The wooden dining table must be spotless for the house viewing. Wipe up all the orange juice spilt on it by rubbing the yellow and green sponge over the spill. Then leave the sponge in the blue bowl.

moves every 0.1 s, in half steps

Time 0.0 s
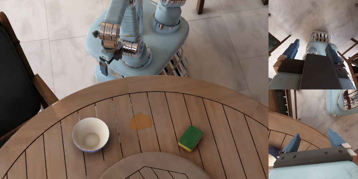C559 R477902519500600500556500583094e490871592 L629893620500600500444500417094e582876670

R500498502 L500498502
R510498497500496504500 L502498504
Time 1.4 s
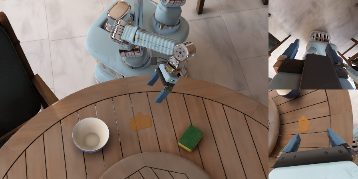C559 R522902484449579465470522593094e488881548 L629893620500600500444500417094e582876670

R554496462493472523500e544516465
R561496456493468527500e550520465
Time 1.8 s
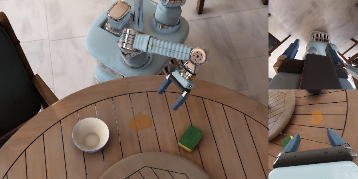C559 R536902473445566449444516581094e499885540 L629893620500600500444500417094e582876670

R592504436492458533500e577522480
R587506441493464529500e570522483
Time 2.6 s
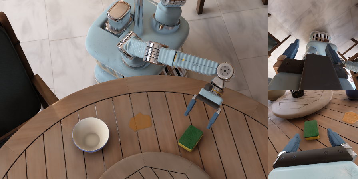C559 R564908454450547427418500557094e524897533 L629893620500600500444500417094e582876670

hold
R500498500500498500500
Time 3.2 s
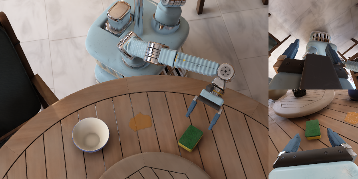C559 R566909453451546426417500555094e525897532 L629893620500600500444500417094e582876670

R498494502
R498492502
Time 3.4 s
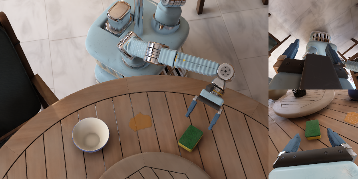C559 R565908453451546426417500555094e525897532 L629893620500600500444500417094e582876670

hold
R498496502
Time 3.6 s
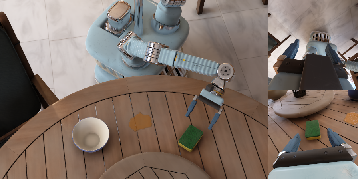C559 R565908453451546426417500555094e525897533 L629893620500600500444500417094e582876670

hold
hold
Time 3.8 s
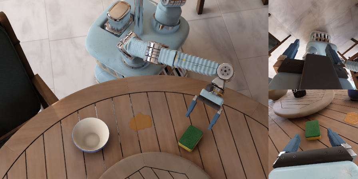C559 R565908453451546426417500555094e525897533 L629893620500600500444500417094e582876670

R495506487
R491518475
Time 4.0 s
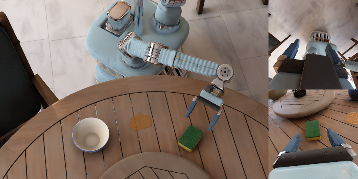C559 R565909451451546426417500555094e525897532 L629893620500600500444500417094e582876670

R484528466
R480532466
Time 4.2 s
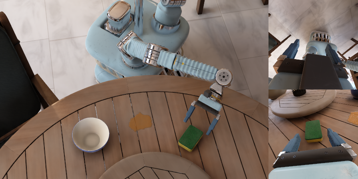C559 R563913448451546426417499555094e524898531 L629893620500600500444500417094e582876670

R478528465
R479520470
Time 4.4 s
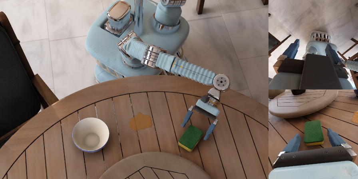C559 R561915445451546426417499555094e522899529 L629893620500600500444500417094e582876670

R482514476
R488508483
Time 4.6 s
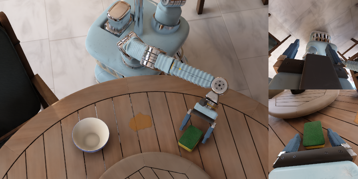C559 R559917442451546426417500555094e522900528 L629893620500600500444500417094e582876670

R493502491
hold
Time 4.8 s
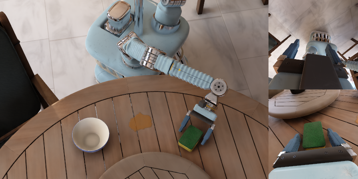C559 R559918441451547426417500555094e521900528 L629893620500600500444500417094e582876670

hold
hold
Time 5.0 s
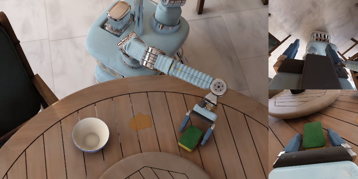C559 R559918441451546426417500555094e521900528 L629893620500600500444500417094e582876670

hold
hold
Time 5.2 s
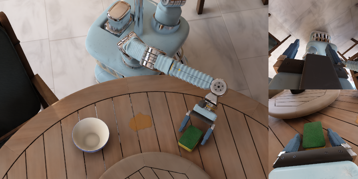C559 R559918441451546426417500555094e521900528 L629893620500600500444500417094e582876670

hold
hold
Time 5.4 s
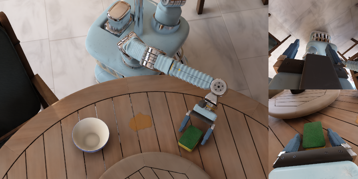C559 R559918441451546426417500555094e521900528 L629893620500600500444500417094e582876670

R500496502500500500460
hold
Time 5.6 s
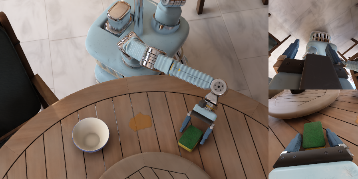C559 R559918441451547426417500555079e521900528 L629893620500600500444500417094e582876670

hold
hold
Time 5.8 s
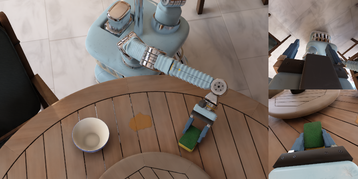C559 R559918441451547426417499555059e521900528 L629893620500600500444500417094e582876670

R500496502500500500492
R500498502
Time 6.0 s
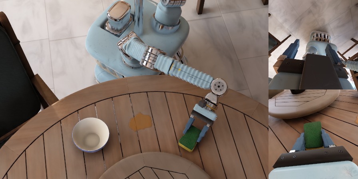C559 R559917441451547426417499555054e521900528 L629893620500600500444500417094e582876670

R500498502500500500490
hold
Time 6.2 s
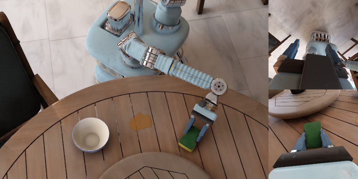C559 R559917441451546426417499555048e521900528 L629893620500600500444500417094e582876670

R498498502500500500506
hold
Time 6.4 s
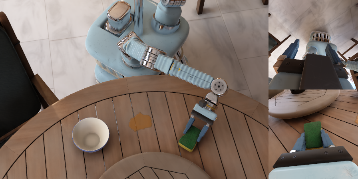C559 R559918441451546426417499555055e521900528 L629893620500600500444500417094e582876670

hold
R500496502498500500497
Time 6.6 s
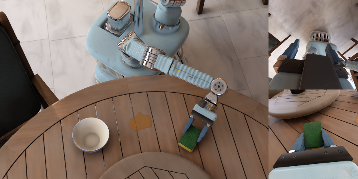C559 R559918441451546426417499555055e521900528 L629893620500600500444500417094e582876670

hold
hold
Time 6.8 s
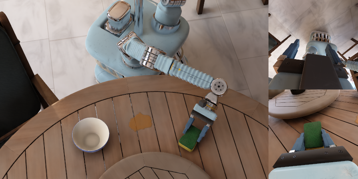C559 R559917441451546426417500555055e521900528 L629893620500600500444500417094e582876670

R494486503
R485476504500498498500
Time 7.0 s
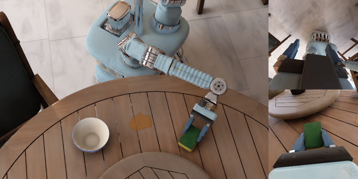C559 R558916441451546426416500555055e521900528 L629893620500600500444500417094e582876670

R469464511500490498500
R452462519500478500500
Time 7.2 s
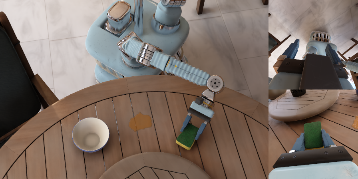C559 R556914442453546425415500553055e517897530 L629893620500600500444500417094e582876670

R441472526500470500500
R439488528500464500500
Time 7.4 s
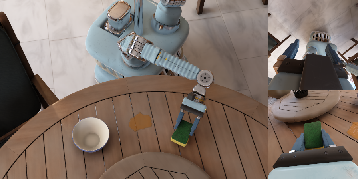C559 R550911444461546420410500544055e506890535 L629893620500600500444500417094e582876670

R441496528500462500500
R441498528502462500500
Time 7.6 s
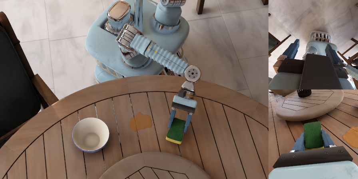C559 R543911447475545414404500528055e496883543 L629893620500600500444500417094e582876670

R440498530502460498500
R440498530502460498500
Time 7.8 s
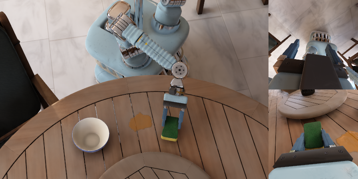C559 R537911450487546412401500514055e488878554 L629893620500600500444500417094e582876670

R438502532502462500500
R440506532502464500500
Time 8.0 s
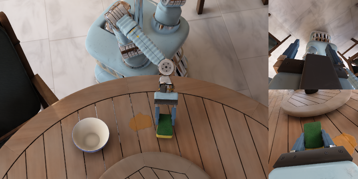C559 R532912452496546411400500505055e483875565 L629893620500600500444500417094e582876670

R449510527500472498500
R464510518500484498500
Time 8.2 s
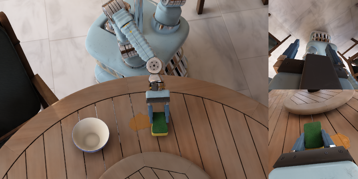C559 R526913456507546411400500492055e480874574 L629893620500600500444500417094e582876670

R481508510
R493502505500498500500
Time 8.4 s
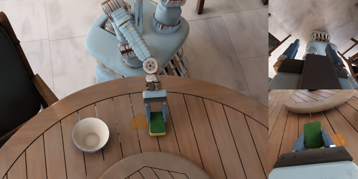C559 R524914456508546412400500491055e479873576 L629893620500600500444500417094e582876670

R498496502
hold
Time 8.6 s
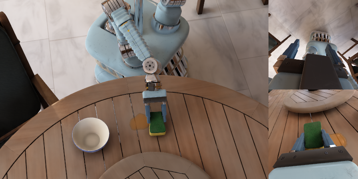C559 R524914456508546412400500491055e479873576 L629893620500600500444500417094e582876670

hold
R500506502
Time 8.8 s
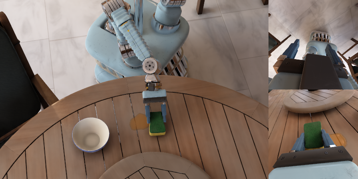C559 R524914456508546412400500491055e479873576 L629893620500600500444500417094e582876670

R500514502
R500516502
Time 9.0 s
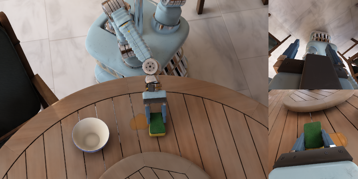C559 R524916456508546412400500491055e479873576 L629893620500600500444500417094e582876670

R496512500
R478504496
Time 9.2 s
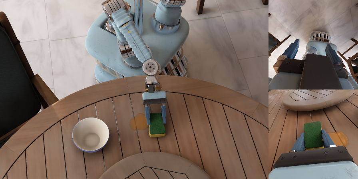C559 R524918456508546412400500491055e480873576 L629893620500600500444500417094e582876670

R454502493
R429500488
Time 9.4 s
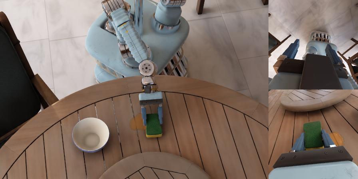C559 R519918455509546411400500491055e479873577 L629893620500600500444500417094e582876670

R409500484
R401498483
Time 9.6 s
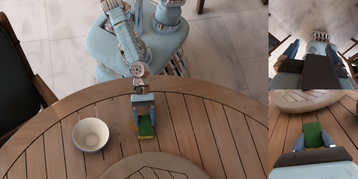C559 R510918454509546412400500490055e478873579 L629893620500600500444500417094e582876670

R401498487
R413498501
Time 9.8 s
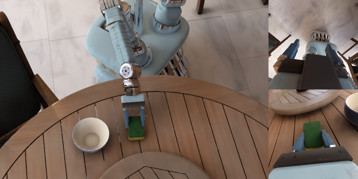C559 R502918453509546412400500491055e475874580 L629893620500600500444500417094e582876670

R436498515
R477498530
